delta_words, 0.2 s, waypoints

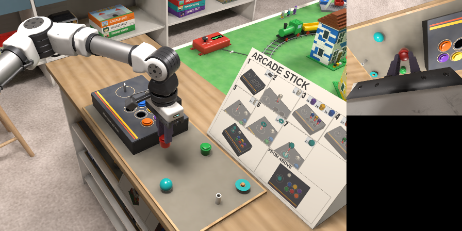R -23 657 706, 1 100 0, -56 1 83, 23. Camera 773, 0 64 77, 100 0 0

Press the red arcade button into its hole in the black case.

R left 25 up 15 away 47 tipaway 0 close 23
